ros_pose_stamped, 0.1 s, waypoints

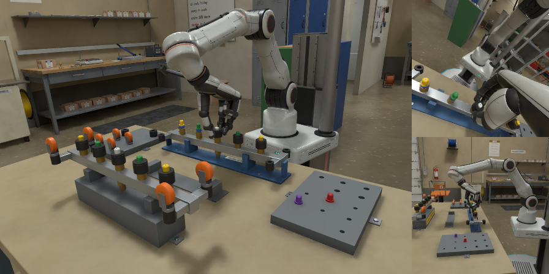R 522 119 109, -2 0 -100, -100 -7 2, 23, tips 21 41 177, 34 86 178, 9 86 178, -14 61 81, -31 59 73. Base. Camera 1085 815 402, -56 -76 -33, -79 61 -5
pose: {position: {x: 0.5223, y: 0.1195, z: 0.1089}, orientation: {x: 0.731, y: -0.682, z: -0.008, w: 0.008}}
gripper: {position: 0.0234}
thumb: {thumb_x: 0.0211, thumb_y: 0.0412, thumb_z: 0.1768}
index: {index_x: 0.0336, index_y: 0.0858, index_z: 0.1781}
middle: {middle_x: 0.0088, middle_y: 0.0860, middle_z: 0.1779}
ring: {ring_x: -0.0142, ring_y: 0.0607, ring_z: 0.0807}
little: {little_x: -0.0308, little_y: 0.0588, little_z: 0.0732}
base: {forward: 0.0000, left: 0.0000, turn_left: 0.000}

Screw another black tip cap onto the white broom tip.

pose: {position: {x: 0.5232, y: 0.1192, z: 0.1084}, orientation: {x: 0.559, y: -0.829, z: -0.017, w: -0.005}}
gripper: {position: 0.0082}
thumb: {thumb_x: 0.0231, thumb_y: 0.0476, thumb_z: 0.1757}
index: {index_x: 0.0329, index_y: 0.0837, index_z: 0.1773}
middle: {middle_x: 0.0088, middle_y: 0.0818, middle_z: 0.1760}
ring: {ring_x: -0.0142, ring_y: 0.0597, ring_z: 0.0827}
little: {little_x: -0.0300, little_y: 0.0582, little_z: 0.0755}
base: {forward: -0.0001, left: -0.0002, turn_left: 0.000}
